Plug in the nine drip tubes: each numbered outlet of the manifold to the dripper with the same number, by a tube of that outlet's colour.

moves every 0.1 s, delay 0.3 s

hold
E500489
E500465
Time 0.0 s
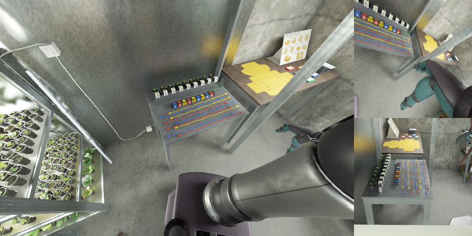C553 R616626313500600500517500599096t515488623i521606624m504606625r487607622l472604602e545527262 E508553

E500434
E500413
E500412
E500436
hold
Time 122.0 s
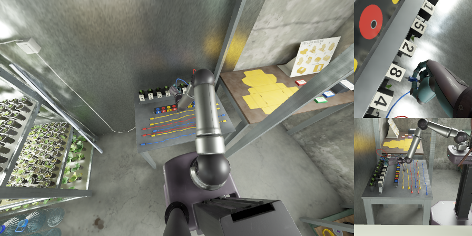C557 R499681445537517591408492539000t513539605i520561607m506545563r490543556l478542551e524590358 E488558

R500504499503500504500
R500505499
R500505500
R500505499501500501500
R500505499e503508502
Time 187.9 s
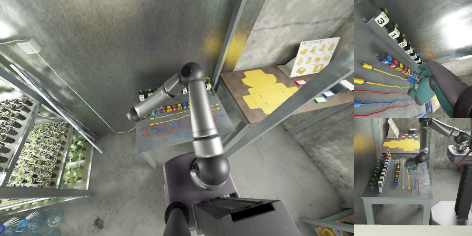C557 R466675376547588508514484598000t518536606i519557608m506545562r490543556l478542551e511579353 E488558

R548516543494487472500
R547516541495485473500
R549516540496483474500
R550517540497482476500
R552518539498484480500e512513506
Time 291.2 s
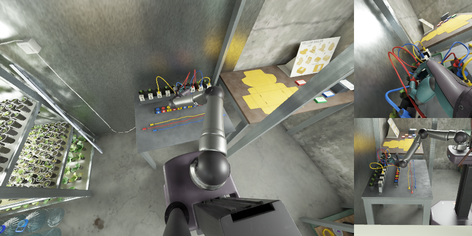C557 R514686450492531595599492511000t519537605i518558608m507546562r490543556l478542550e543616360 E488558

R497513497
R497515496
R496517496
R496518495
R496518495
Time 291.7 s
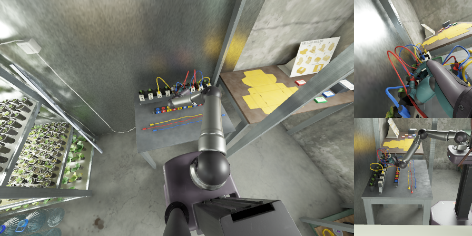C557 R514687450496534594598483510000t520537605i519559608m507546562r490543556l478542550e540616361 E488558

hold
hold
hold
hold
hold
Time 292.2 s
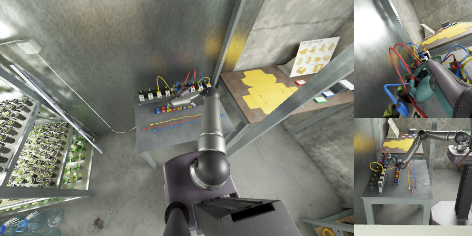C557 R513689450496535594598483510000t522540604i518561608m507546562r490543556l478542550e539618361 E488558

R499504498500499500500t500521485i506472481m500499501l500499501e503503499
R501498500t498510493i504482490m500499505r500499502l500499503e506501499
R502497500t495496501i500498498m500497508r500498506l501498506e506500499
R501496499t495488504i499505500m499499507r500498509l500498505e502500500
R501493489t495488503i499506500m499500506l500499503
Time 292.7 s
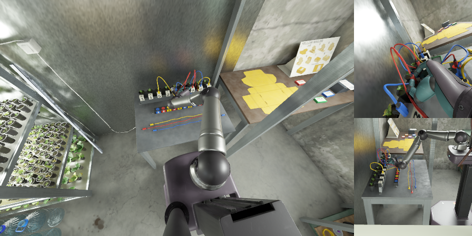C557 R513689450496536593598483511000t523540604i518561608m507545563r490543556l478542551e539618361 E488558

R501486477t496489502i499506500m500500502l500500502
R503477462500499500500t499497500i500502500m500500502
R503469452499497500500m500500502l500500502
R502463446497493500500t501502499i500499500
R501458445495490500500
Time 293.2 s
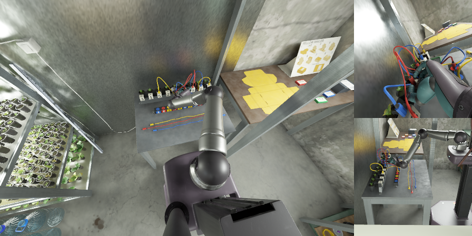C557 R514686446495536593598483511014t516526607i517567607m506543572r490541565l478540557e542615359 E488558

R497453448492485500500l501500501
R493449452489482499500e533434473
R485447457488479498500e531430467
R477448460487477497500
R467453462488476497500
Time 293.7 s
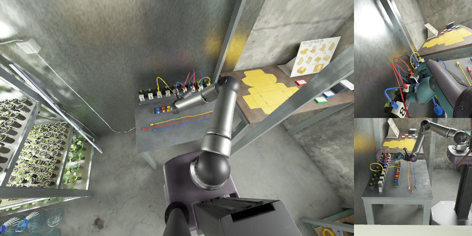C557 R513671426484542589596485524012t517528606i517566608m506543574r490541566l479540559e553597355 E488558

R460460461488476496500
R454469460488476495500
R451477459488475494500e493460475
R448485459489475493500e490468481
R447492458489475492500e487475486
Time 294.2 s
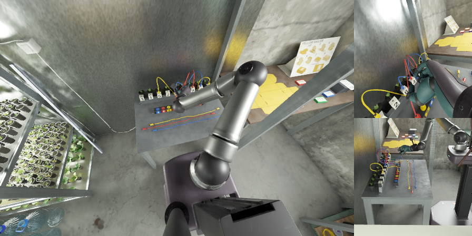C557 R502654411462555574585488552012t517528606i517566608m506543574r490541566l479540559e561571342 E488558

R446500458490475492500e482482493
R447506458490476491500e479488498
R448514459491476491500e477495506
R450521461492475490500e475502512
R453531464493475489500e473511519
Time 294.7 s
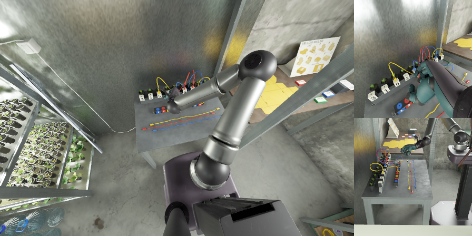C557 R479649393447571546559492581012t517528606i517566608m506543574r490541566l479540559e556558335 E488558

R457539467493475488500e471518524
R462547471494475488500
R467553475495475488500
R473559479496476488500
R477562483497478489500e473542529
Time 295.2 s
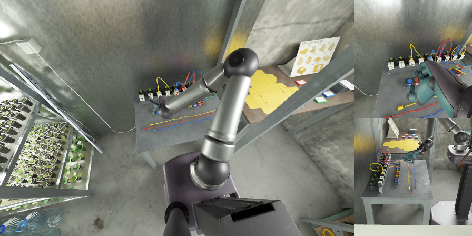C557 R459660378447583519527496596012t517528606i517566608m506543574r490541566l479540559e546559340 E488558

R482564486498482491500
R486564488499486493500
R491556491499491495500
R495546494500494497500
R498532497
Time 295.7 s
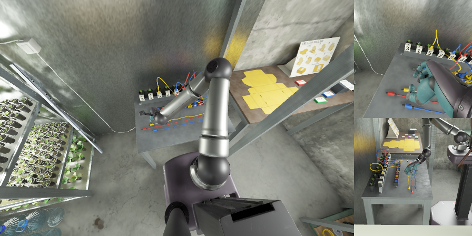C557 R448685370458591499496499600012t517528606i517566608m506543574r490541566l479540559e535573352 E488558

R499521498
R500513499500500500500
R500507499
R501505499
R501503499
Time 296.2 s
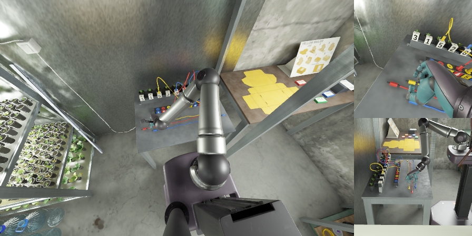C557 R446701368461592496489500599012t517528606i517566608m506543574r490541566l479540559e529588358 E488558

hold
hold
hold
hold
hold
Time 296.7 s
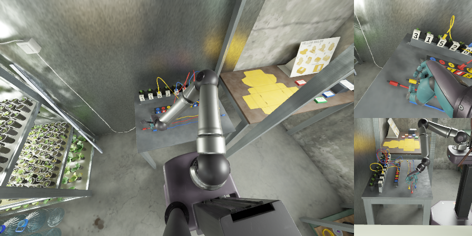C557 R446703368461592496490500599012t517528606i517566608m506543574r490541566l479540559e529591359 E488558

hold
hold
R502499500
Re503503500
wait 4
R501506507
R502512514
R502520517500499500500
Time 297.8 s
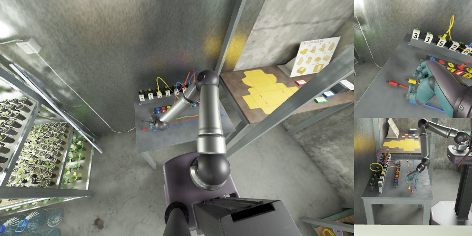C557 R447702368461592496490500599012t517528606i517566608m506543574r490541566l479540559e529591359 E488558

R502523514
R502522508
R501518504
R501514501
R501511500
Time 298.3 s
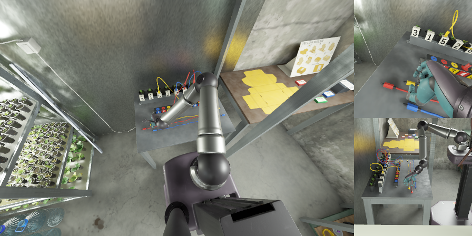C557 R447709373461592495489500599012t517528606i517566608m506543574r490541566l479540559e530595360 E488558

R501507499
hold
hold
hold
Rt500505501i501495501
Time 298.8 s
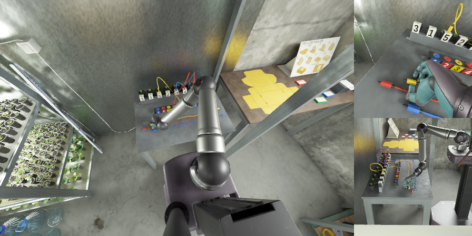C557 R447713374461592495489500599012t518528606i517566607m506543574r490541566l479540559e529600361 E488558

hold
hold
Rt499498500i500495500
Rt499498500i500495500
Ri500495500
Ri500495500
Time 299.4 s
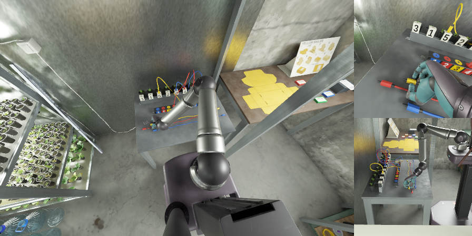C557 R447713374461592495489500599007t518530607i518562608m506543574r490541566l479540559e529600361 E488558

Ri500495500
Ri500495500
Ri500498500
Rt500504499i501497498
Rt500508497i501494496m500500497r500500497l500500498
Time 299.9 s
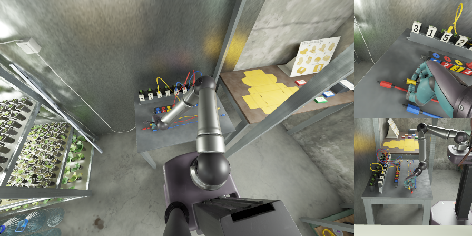C557 R447713374461592495489500599006t518528606i519555608m506543574r490541566l479540559e529600361 E488558

Rt500510496i502491495
Rt500509496m500500497r500500497l500500497
Rt500509496i502490495m500500497r500500497
Ri499489494m500500497l501501498
Rm500500497r500500497l501501498
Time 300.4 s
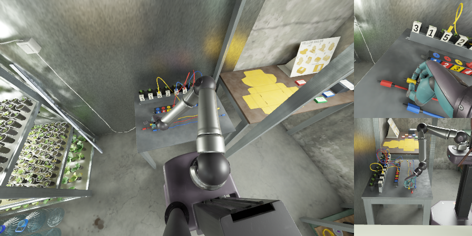C557 R447713374461592495489500599002t519532606i519554607m506543571r490541564l479540558e529600361 E488558

hold
Rt500509495i494490495m500500497r500500497l500500498
hold
R501501500i494490494m500500497r500501497l500500498
R501499500
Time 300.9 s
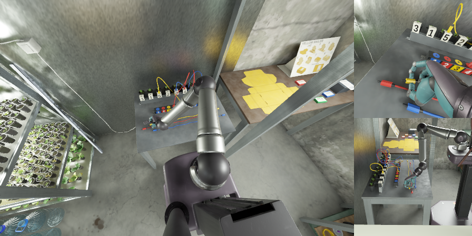C557 R447713374461592495489500599001t519533607i527554609m506543567r490541560l479541554e529600361 E488558

R501496500
R501492500t500509495i495488494m500501499r499501499l500501499
R501490499
R501491499t501508495i496489494m500501499r499501499
R500494499t501505496i497492495m500501499r500501499
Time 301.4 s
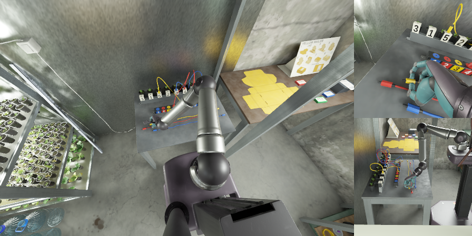C557 R447713374461592495489500599001t518533607i525554609m506543564r491541557l479541552e529600361 E488558

Rt501504497i497493496r500501500
hold
R501499500i499492495m500500501
Rt500504497i500491495
hold
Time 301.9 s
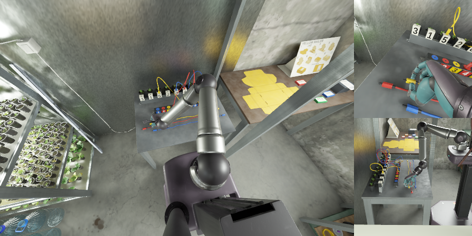C557 R447710374461592495489500599002t518533607i521555610m506545562r490543556l478542551e529597360 E488558

hold
hold
R503488500501500499500t499507495i502488492m500499501r500500501l500500501e502491498
R505477500503500497500t500512493i503484489e502478496
R508465501508499491500t500514492i503482488e487460490
R509460502512499485500m500501499r500500499l500500499e472449485
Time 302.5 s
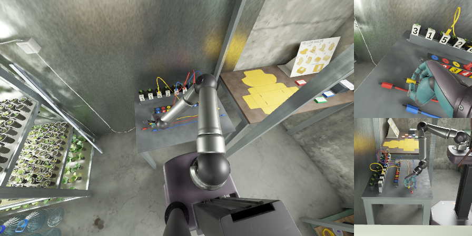C557 R447710374461592495489500599002t518533607i519555610m506545563r490543556l478542551e529597360 E488558

R509460504516499479500e457447480
R509464507517500475500t501517489i504481486e453453478
R511469509518501473500t502520487i505478483
R512474513517502472500t503522485i506476481
R514478517515503472500t503525483i506474478
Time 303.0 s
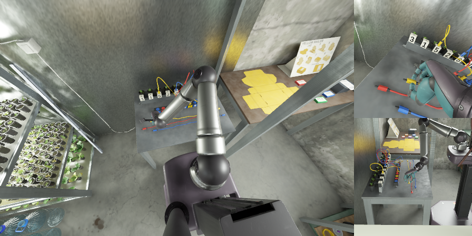C557 R450699375474596505487491599002t516533607i519555609m506545563r490543556l478542551e523583356 E488558

R515482521513504471500t504527480i507473475
R516485524511505470500t504528479i507472474
R517489526509505469500t504525482i507473477m500500499e467504491
R517492527508505469500i506473477r500501499e470511495
R517496528507505468500i506473476
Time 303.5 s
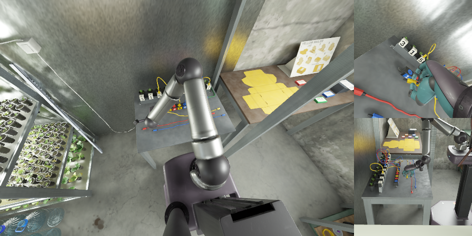C557 R457689382512596526483476596001t516534607i519555609m506545563r490543556l478542551e506571349 E488558

R517498528505505468500t503522484i506474479
R518499529503505468500t503525482i506473476
R518500528500504468500t504527479i507471473
R519501528498502468500
R519503527496501468500
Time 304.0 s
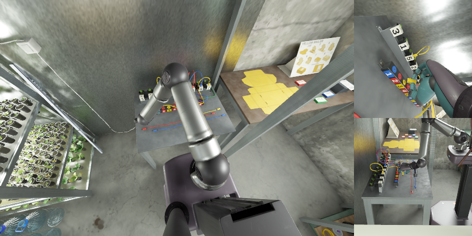C557 R464686392549581533479474594001t516534607i519555609m506545562r490543555l478542551e493575346 E488558

R521504526495500469500t503524482i506472476
R525510526495500472500t504526480i507471473
R527514524496499476500t504525481i507471475
R523519518497499484500t503521485i506474479m500500499l500501499
R515520510t502517488i505477483m500501498r499501498l500501498
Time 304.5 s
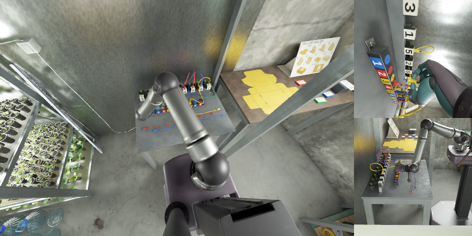C557 R474685404582549528474489596001t515535607i519555609m506545562r490543555l478542551e485585347 E488558

R508518504t501513492i504481487
R504514501t501512492i504482488m501500500r499500500l501500500
R502510500m500499501r500500501
R501506500
hold
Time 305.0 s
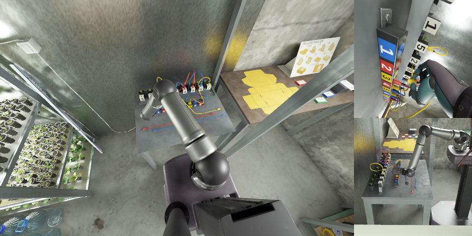C557 R482691411591531527472500596001t514534607i519555609m506546561r490544554l477543549e483595349 E488558

hold
hold
hold
hold
hold
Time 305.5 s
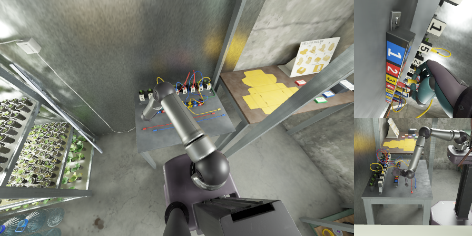C557 R482694411591531527472500596001t514534607i519555609m506545561r490544555l478542550e483598349 E488558

hold
Rt501510494i503485490m500500501l500499501
Rt502508495i503487492
Rt502507496i502488493
Rt502506496i502489494
Rt502505496i502490494
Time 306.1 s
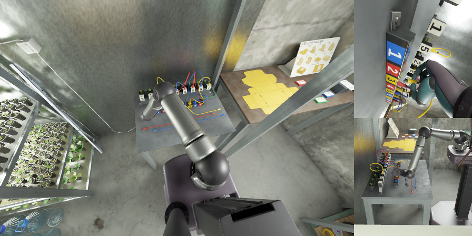C557 R482694411591532527472500596001t514534607i519555609m506545561r490544555l478542550e483598349 E488558

Ri500491495
Rt502504497i499492496
Ri498493496
Ri501492495r500499501
Rm500500501
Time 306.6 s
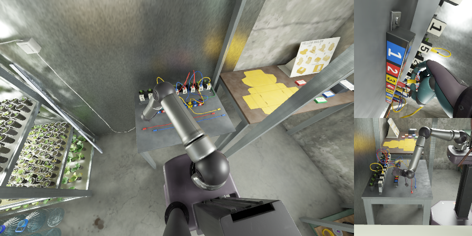C557 R482694411591532527472500596001t514533607i522554609m506545562r490544555l478542551e483598349 E488558

Rt501504497
Ri500492496
Rl501500501
Rr500500501
Rm500500501
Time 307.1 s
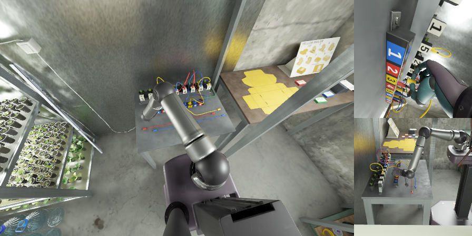C557 R482694411591532527472500596002t516533608i520555610m506545563r490543556l478542551e483598349 E488558

hold
hold
hold
hold
R502499499503500502500
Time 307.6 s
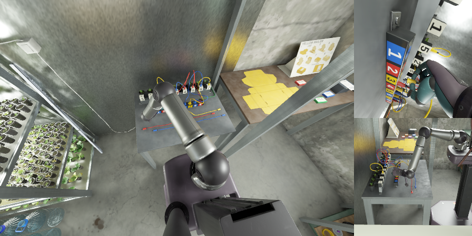C557 R482694411591532527472500596002t516533607i519555610m506545564r490543557l478541552e483598349 E488558

R502500499507500505500
R503500499510499507500
R502500499511499508500
R502500498512499508500
R502500498511499507500
R502500499508500505500
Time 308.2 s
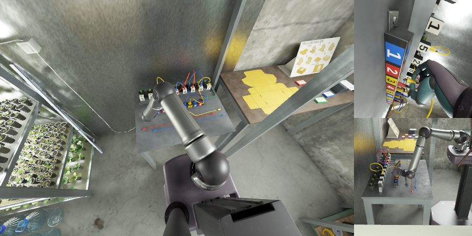C557 R482695411590533529472493596002t516533607i519555610m506545564r490543557l478541552e482598349 E488558

hold
hold
hold
R501499499
hold
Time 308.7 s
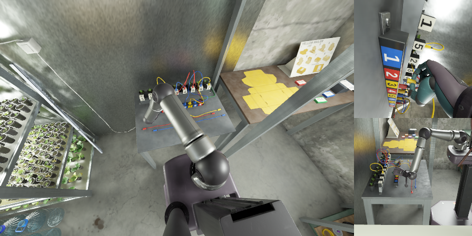C557 R483695411587537534472479594002t516533607i519555610m506545564r490543557l478541552e482600349 E488558

hold
R501500499498499502500t501507496i502488493m500499501r500500501l501500501
R500500499495499503500t501512493i503484489
R500500499493499504500t501514491i504482487m500500499r500500499l501500500
R500500499492500504500l500500499
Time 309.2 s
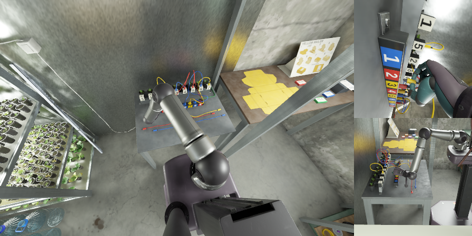C557 R483695411587537534472478594002t516533607i519555610m506545564r490543557l478541552e482600349 E488558

R501500499492500504500
R500500500492500504500t501514492i504483488
R501500500492500505500
R501501500492500505500
R501501500492500505500
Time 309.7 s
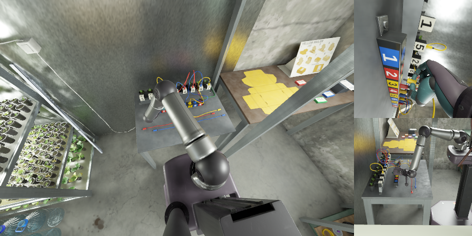C557 R482696410585543531472485595001t516533607i519554609m506545563r490543557l478541552e484596350 E488558

R501501500493500504500
R501502500
R501504499
R501505499
R501505498
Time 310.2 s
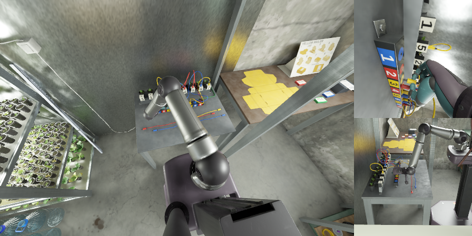C557 R482697411581552526473493596001t515533607i519555609m506545563r490543557l478541552e489592351 E488558

R502505498
R501506498499500500500t501515491i504481487m500500499r500501499l500501499
R502508498t502518489i505479484
R501509497t503520487i505476481
Rt505522485i506474478
